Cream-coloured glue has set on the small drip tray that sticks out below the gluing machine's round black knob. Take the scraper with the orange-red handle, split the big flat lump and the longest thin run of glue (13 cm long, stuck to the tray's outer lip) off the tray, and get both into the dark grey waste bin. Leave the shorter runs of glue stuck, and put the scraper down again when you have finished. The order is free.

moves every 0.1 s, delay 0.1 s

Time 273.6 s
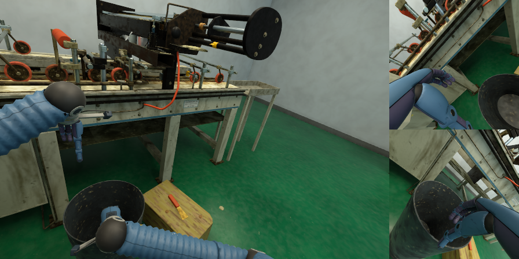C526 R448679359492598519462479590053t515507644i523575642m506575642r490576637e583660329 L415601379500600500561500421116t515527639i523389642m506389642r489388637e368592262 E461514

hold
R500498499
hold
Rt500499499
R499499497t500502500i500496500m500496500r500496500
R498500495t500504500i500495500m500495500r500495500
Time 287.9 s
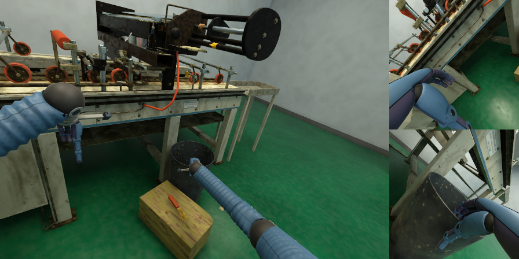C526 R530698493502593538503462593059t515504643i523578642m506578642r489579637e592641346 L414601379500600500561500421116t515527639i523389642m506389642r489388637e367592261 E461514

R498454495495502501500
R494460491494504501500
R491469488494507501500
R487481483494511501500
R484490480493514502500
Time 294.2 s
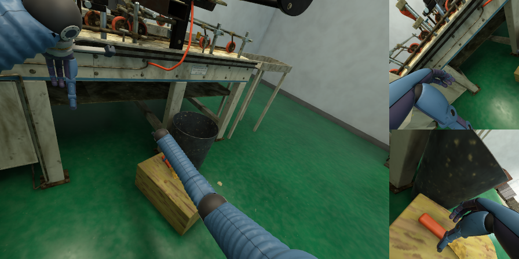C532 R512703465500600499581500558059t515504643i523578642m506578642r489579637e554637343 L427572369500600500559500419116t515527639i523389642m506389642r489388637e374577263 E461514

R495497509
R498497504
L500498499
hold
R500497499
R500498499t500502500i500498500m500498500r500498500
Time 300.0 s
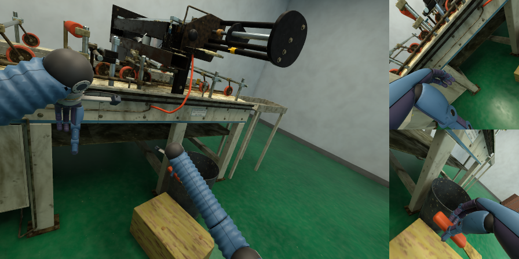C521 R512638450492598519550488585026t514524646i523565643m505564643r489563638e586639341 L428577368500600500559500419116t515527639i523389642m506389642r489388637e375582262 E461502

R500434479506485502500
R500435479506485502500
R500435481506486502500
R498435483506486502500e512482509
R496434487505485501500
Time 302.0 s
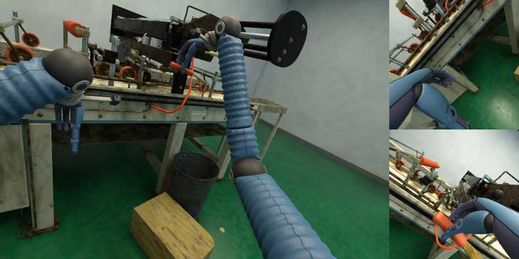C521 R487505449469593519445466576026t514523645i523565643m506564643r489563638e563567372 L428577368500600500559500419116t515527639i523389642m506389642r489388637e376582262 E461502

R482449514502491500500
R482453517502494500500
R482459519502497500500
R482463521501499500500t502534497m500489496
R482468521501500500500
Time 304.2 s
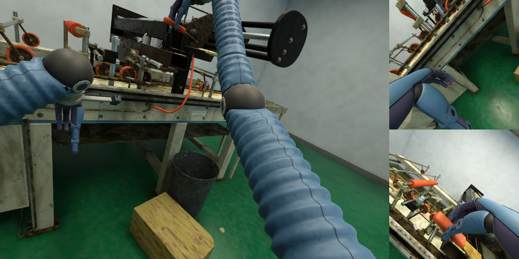C521 R472474468468593518438465571026t515524646i523565643m506564643r489563638e539518364 L428577368500600500559500419116t515527639i523389642m506389642r489388637e376582262 E461502

R500498500501499501500
R501500504502499501500
R502503510504498502500
R502504514505497503500
R502505517506497504500
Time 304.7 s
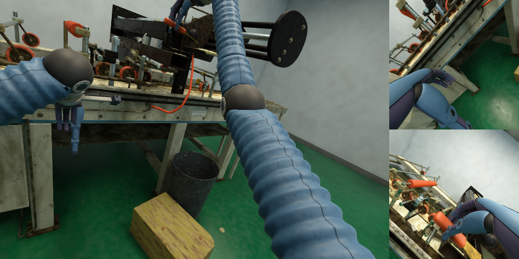C521 R472475472466592521437461568026t515524646i523565643m506564643r489563638e540520365 L428577368500600500559500419116t515527639i523389642m506389642r489388637e376582262 E461502

R502504516506498504500
R503506513505498503500
R503507508503499502500
R504506504t503533495
R504504502
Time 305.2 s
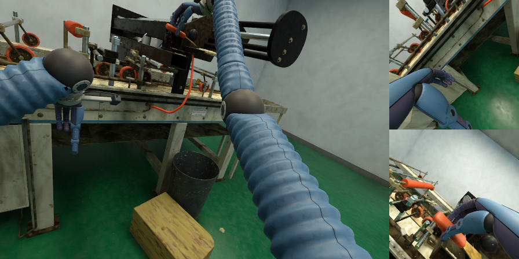C521 R473480480460588526438453562026t515523646i523565643m506564643r489563638e541524366 L428577368500600500559500419116t515527639i523389642m506389642r489388637e376582262 E461502

R504501501
R505500501
R506499502t501533497r501491497
R506498502
R505497502
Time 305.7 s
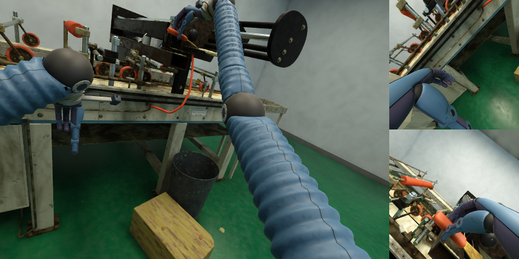C521 R476481482460588526438453562026t516524646i524565643m506564643r489563638e543523366 L428577368500600500559500419116t515527639i523389642m506389642r489388637e376582262 E461502

R506497502
R506497502
R506498502
R504499501
hold
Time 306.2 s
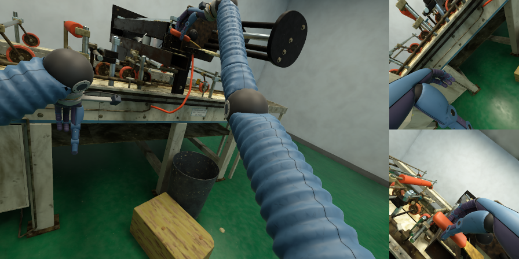C521 R479481484460588526438453562025t516525646i524565643m506564643r490563638e543521366 L428577368500600500559500419116t515527639i523389642m506389642r489388637e376582262 E461502

R501498498500499501500
hold
hold
hold
R499497497500499501500
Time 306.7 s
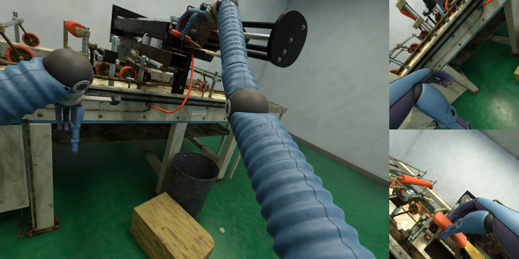C521 R479481484460588526437453562025t516525646i524565643m506564643r490563638e544521366 L428577368500600500559500419116t515527639i523389642m506389642r489388637e376582262 E461502

R498495495500498503500t499532495
R496492492500496505500
R496491490499495506500
R494491490499495506500
R493493491499496506500
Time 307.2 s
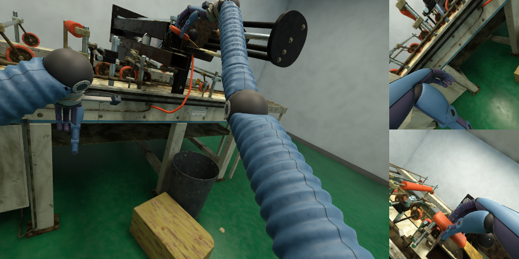C521 R476478481450584522437448558026t515524645i524565643m506565643r490564639e543522366 L428577368500600500559500419116t515527639i523389642m506389642r489388637e376582262 E461502

R493497494500497504500
R495501497500498502500
R497502498
R498503498
R500503498
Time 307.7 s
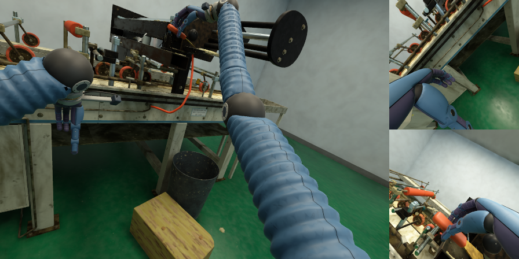C521 R474480480448583521438446557026t515524645i524565643m506564643r490564639e543525367 L428576368500600500559500419116t515527639i523389642m506389642r489388637e376582262 E461502

R500502499
hold
hold
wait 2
R501498498
R503498498t501532497i497478491r500490496
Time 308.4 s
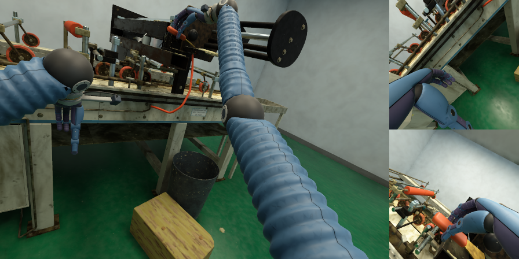C521 R474481481448583521437446557026t515524645i524565643m506564643r490564639e543526367 L428577368500600500559500419116t515527639i523389642m506389642r489388637e376582262 E461502

R505498498
R506498499
R506498500
R506497501
R505497502
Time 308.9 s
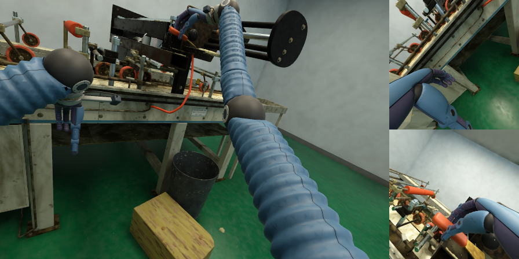C521 R477481481448583521437446556025t515524646i523565643m506565643r489564638e544525367 L428577368500600500559500419116t515527639i523389642m506389642r489388637e376582262 E461502

R506498502
R507500503
R508500504
R509500504t500532496m500488495r500491496
R509501504 L500498499
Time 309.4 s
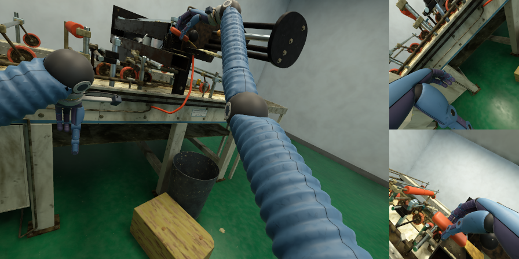C521 R478480483448583521437446556025t516525646i524566643m506565643r489564638e545523367 L429577368500600500559500419116t515527639i523389642m506389642r489388637e376582263 E461502

R510502505t501534495m499488494r500493497 L501498500
hold
L501498500
hold
R498495495r501493498 L498497497
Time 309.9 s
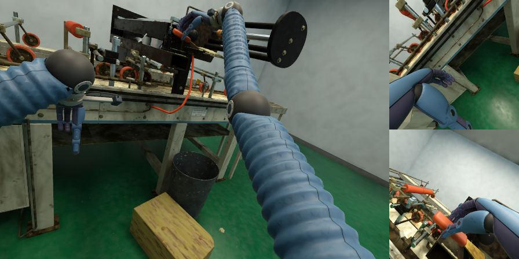C521 R481481485448583521437446556024t516527646i524567643m506566643r489566638e546522366 L429577368500600499559500419116t515527639i523389642m506389642r489388637e376582263 E461502

R496495494
R495497496
hold
R502498498 L502498500
hold
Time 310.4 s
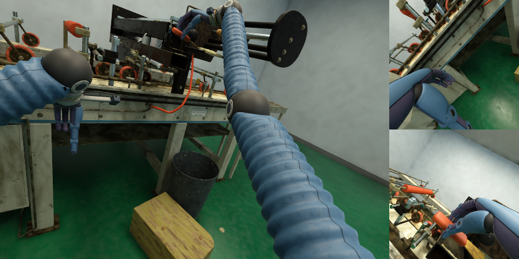C521 R480480484448583521437446557024t516527646i524567643m506566643r489566638e545522366 L428577368500600500559500419116t515527639i523389642m506389642r489388637e376582262 E461502

R500498497500501501500t503532495 L500498499
R496497495
R492496494500501502500
R489494492499502503500
R489493492501502503500
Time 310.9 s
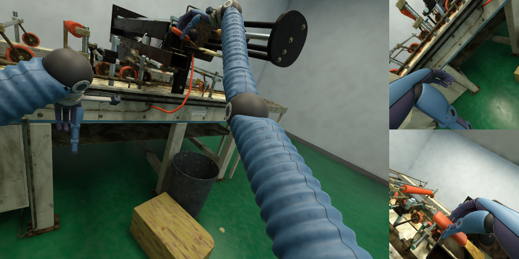C521 R478480483447582522439445557024t517527646i524567643m506566643r489566638e544525367 L428577368500600500559500419116t515527639i523389642m506389642r489388637e376582262 E461502

R491491493503502504500
R497489496507502506500e504520505
R503488499511502508500e507528506
R511492503513501510500
R514497505514501512500 L500498499
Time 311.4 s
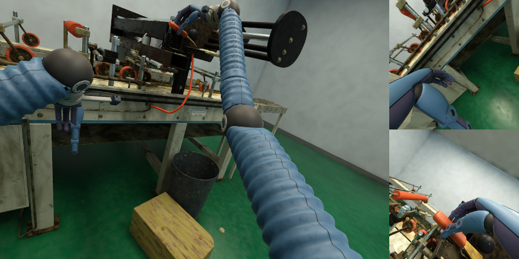C521 R476475483440572533448432552024t517527646i524567643m506566643r489565638e547538370 L428577368500600500559500419116t515527639i523389642m506389642r489388637e376582262 E461502

R517501507514501512500
R518502509514501512500
R517502510512501511500
R514503511510500509500
R509504510507500505500
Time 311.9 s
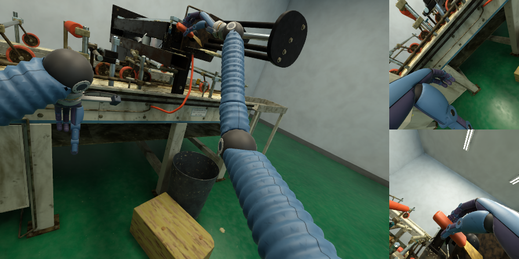C521 R485476489428549549465413535024t517527646i524567643m506566643r489565638e550556372 L428577368500600500559500419116t515527639i523389642m506389642r489388637e376582262 E461502

R505506509503500502500
R502508505501500501500
R501510501
R501510498
R502506496
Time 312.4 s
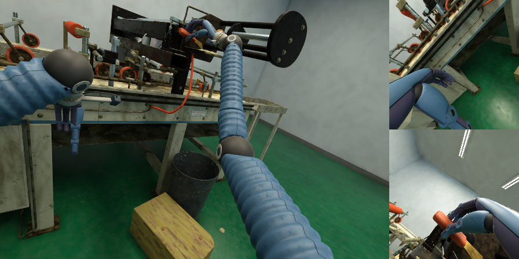C521 R487481493426544551468410530024t517527646i524567643m506566643r489565638e550560372 L428577368500600500559500419116t515527639i523389642m506389642r489388637e376582262 E461502

R504502493
R507500491
R510498488
R512498486500500500500
R513498486t504533495i497477491r500493497
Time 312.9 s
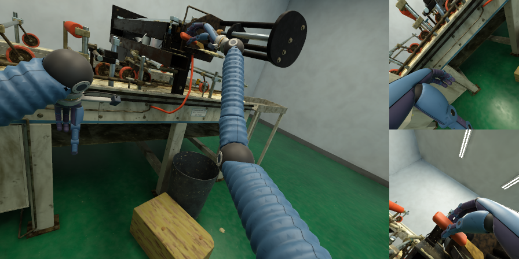C521 R490483489426544552468410530024t516527646i524567643m506566643r489566639e554566372 L428577368500600500559500419116t515527639i523389642m506389642r489388637e376582262 E461502

R513497486
R512497485
R513497485
R512498484501500501500
R511499482503500503500
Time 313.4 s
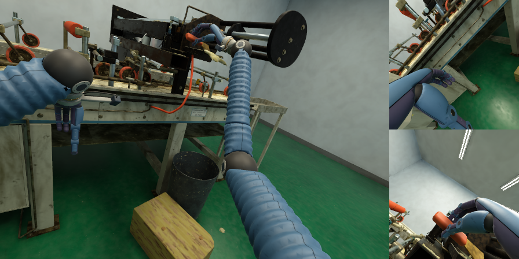C521 R497483482426543552468410530024t516527646i524567643m506566643r489566638e560573372 L428577368500600500559500419116t515527639i523389642m506389642r489388637e376582262 E461502

R509500478505500506500
R507502475507501508500
R502504475510500509500
R496506477512500510500
R489510481513500511500
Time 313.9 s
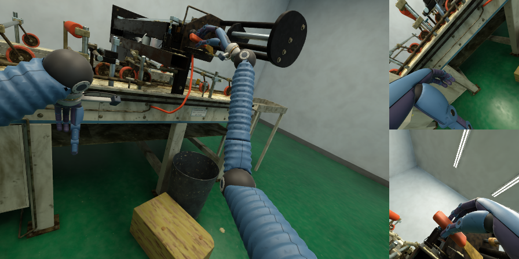C521 R500484470422524558482403515024t518527646i524567643m506566643r489565638e560592368 L428577368500600500559500419116t515527639i523389642m506389642r489388637e375582262 E461502

R484513484513499512500
R481514486514499512500
R481513487514499512500
R481512490511500511500
R481509494509500509500
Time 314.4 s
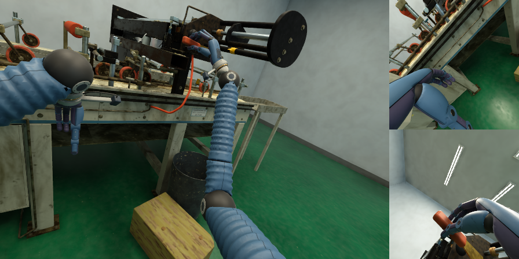C521 R491491463420493559503400492024t518527646i524567643m506566643r489565638e544610360 L428577368500600500559500419116t515527639i523389642m506389642r489388637e376582262 E461502

R484505498506500506500i497476490m500488495r500495499
R489501500503500503500
R495499499
hold
hold
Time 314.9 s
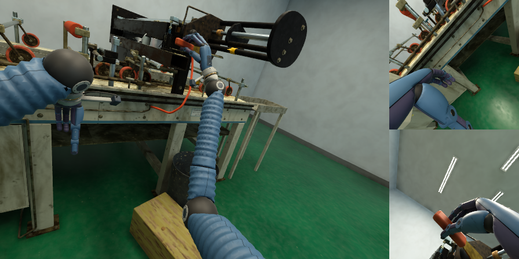C521 R487493463420485559508401486024t518527646i524567643m506566643r489565638e536612357 L428577368500600500559500419116t515527639i523389642m506389642r489388637e376582262 E461502

hold
R501497499
R504496499
R507496499
R509496499
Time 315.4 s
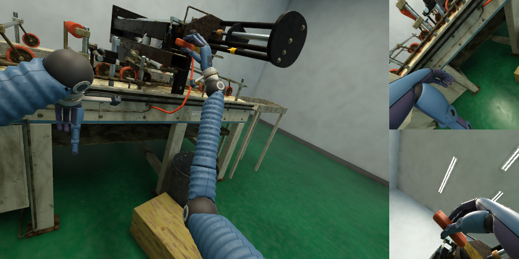C521 R489493464421485559508401486024t518527646i524567643m506566643r489565638e537612357 L428577368500600500559500419116t515527639i523389642m506389642r489388637e376582262 E461502

R508496500
R506496501
R504496502t501533495r500494498
R503496504
R502497504
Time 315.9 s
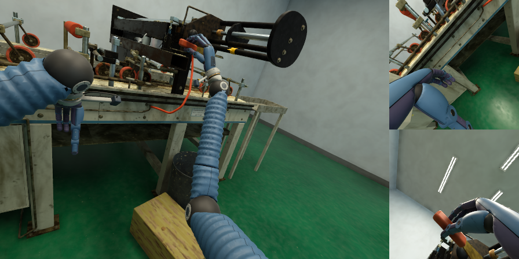C521 R491492466420485559508401486024t518527646i524567643m506566643r488565638e538611358 L428577368500600500559500419116t515527639i523389642m506389642r489388637e376582262 E461502

R501497504
R500497505
R501497505
R501497504
R502497504
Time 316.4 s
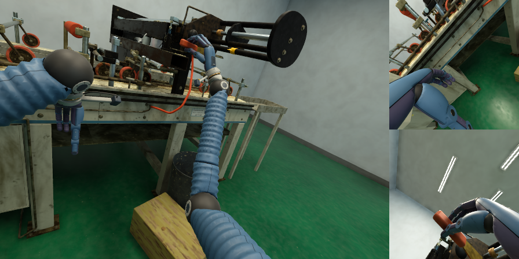C521 R492492469420485559508401486024t518527646i524567643m506566643r488565638e538609359 L428577368500600500559500419116t515527639i523389642m506389642r489388637e376582262 E461502

R503497505
R504498505
R505498505t499532494
R505499505
R505499505 L500499499
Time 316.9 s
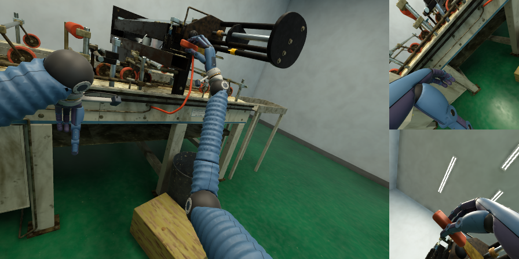C521 R492492471420485558508401486024t520528646i525568643m507566643r489565638e538607360 L428577368500600500559500419116t515527639i523389642m506389642r489388637e376582263 E461502

Rt498532495m499487494r501493498 L500498499
hold
R498495496
L499498498
R499497498
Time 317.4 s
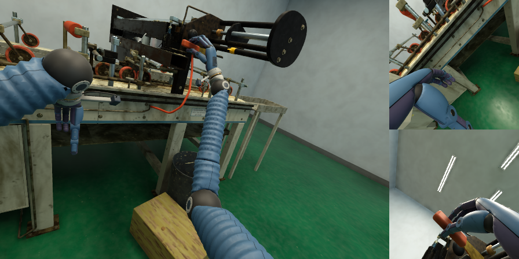C521 R493492472421485559508401486024t518527646i524567643m506566643r489565638e538607360 L428577368500600500559500419116t515527639i523389642m506389642r489388637e376582262 E461502

R499498499 L501498499
R499497498t501532496i496476491m500487495
hold
R499497498
hold
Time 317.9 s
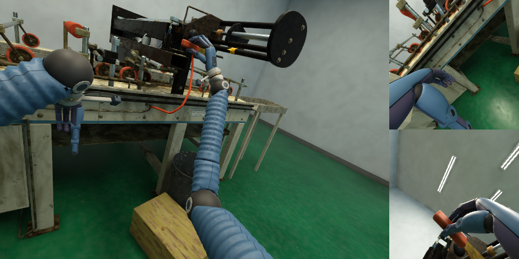C521 R493492472421485559508401486023t518528647i523567643m506565643r489564638e538607360 L428577368500600500559500419116t515527639i523389642m506389642r489388637e376582262 E461502

R499498499500499500500 L499499499
hold
R500497498t502533494i498477491
hold
hold
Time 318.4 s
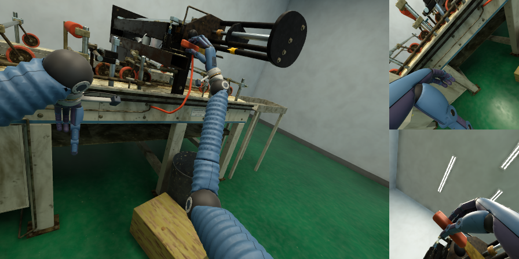C521 R493492472420485559508401486024t519527646i523567643m506565643r489564638e538607360 L428577368500600500559500419116t515527639i523389642m506389642r489388637e376582262 E461502

R501498495
R502499490
R504502484
R506505479499501499500
R509512477495503496500
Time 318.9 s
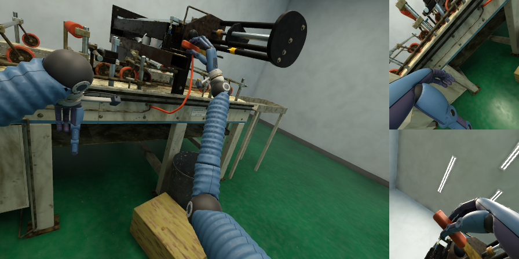C521 R495494466421486559508401487024t519527646i523567643m506565643r489563638e541612358 L428577368500600500559500419116t515527639i523389642m506389642r489388637e376582262 E461502

R510518476491505494500
R511525479487507491500e541528490
R509531482484508488500e528524489 L500498499
R509533484482510487500e512521489
R510534486481511486500e502517490
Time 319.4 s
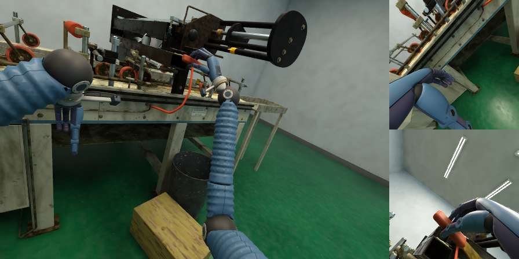C521 R500511457430516569490401512024t519527646i523567643m506565643r489563638e556625353 L428577368500600500559500419116t515527639i523389642m506389642r489388637e376582262 E461502

R510535487480511486500 L500498498
R511535488480511486500
R511536488480511486500
R510536488480511486500e506505497
R509536489481511485500e505502499
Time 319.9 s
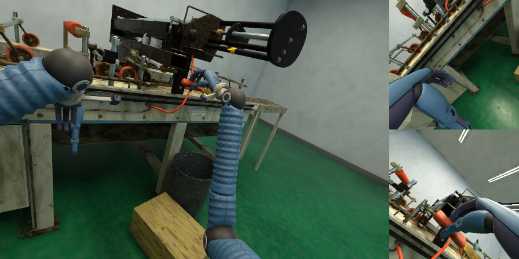C521 R508536450456560567472420554024t519527646i523567643m506565643r489563638e559630350 L428577368500600500559500419116t515527639i523389642m506389642r489388637e376582262 E461502

R508537489481511486500 L500498499
R508540491481512488500
R506544495483513491500
R504550499485514495500
R502556501487515498500
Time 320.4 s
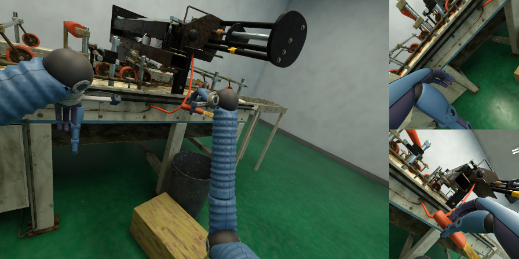C521 R513560447480583552476444579024t519527646i523567643m506565643r489563638e561634348 L428577368500600500559500419116t515527639i523389642m506389642r489388637e376582262 E461502

R502559503489517500500
R501560504491517501500
R500561505491517501500
R500562505491518501500
R501562506491518501500
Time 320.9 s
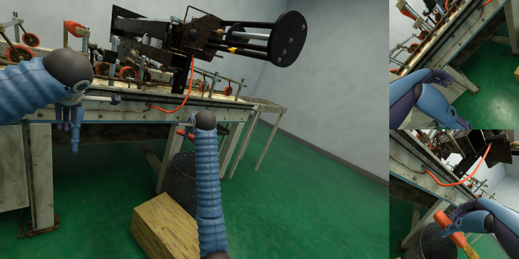C521 R515598450493592539508462592024t519527646i523567643m506565643r489563638e557647336 L428576368500600500559500419116t515527639i523389642m506389642r489388637e376582262 E461502

R501562506491517501500
R501562506491517502500
R501562506491517502500
R501563506491517501500
R501562506491517501500
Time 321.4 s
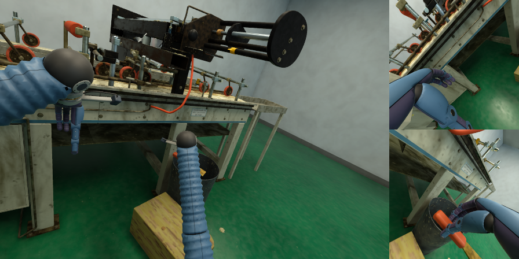C521 R516633452500597523538479590024t519527646i523567643m506565643r489563638e549656327 L428576368500600500559500419116t515527639i523389642m506389642r489388637e376582262 E461502

R501562506491518502500e485504492
R502562506491518502500e486501495
R502562506491517501500e485499497
R502562506491516501500e484497500
R502559505493514501500t501533495i498477492m500489495r500495498e487497501
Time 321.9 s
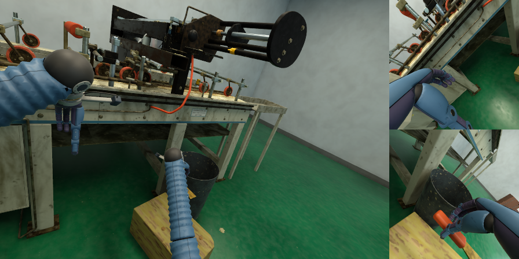C521 R517665455501600507563494577024t519527646i523567643m506565643r489563638e541657324 L428577368500600500559500419116t515527639i523389642m506389642r489388637e376582263 E461502

R501556504494511501500e494497502
R500552502496507501500e509499504
R501550501498504500500e512501503
R502548500500502500500e506503498
R500544500e501503497
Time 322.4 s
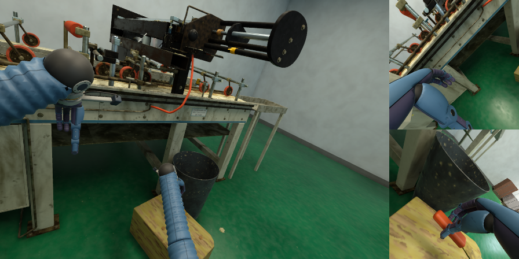C521 R518695456501600499573500569024t519527646i524567644m506565643r489564638e543657323 L428577368500600500559500419116t515527639i523389642m506389642r489388637e376582262 E461502

R500540499
R500536498
R500528499
R501520500 L499498499
R500514499
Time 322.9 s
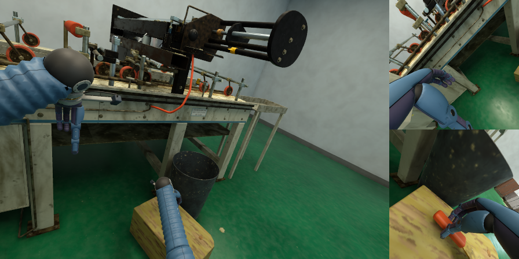C521 R518714456500600500573500569024t519527646i524567644m506565643r489564638e543658322 L428576368500600500559500419116t515527639i523389642m506389642r489388637e376582262 E461502

R500511499
R500507499
R500502500
hold
R500499499
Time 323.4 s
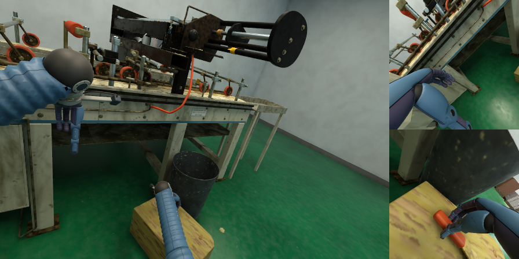C521 R518718456500600500573500569024t519527646i524567644m506565643r489564638e543659322 L428577368500600500559500419116t515527639i523389642m506389642r489388637e376582263 E461502

hold
hold
R500497499500500500500
hold
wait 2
R500498500t501526497i498482494m499490496r500496499
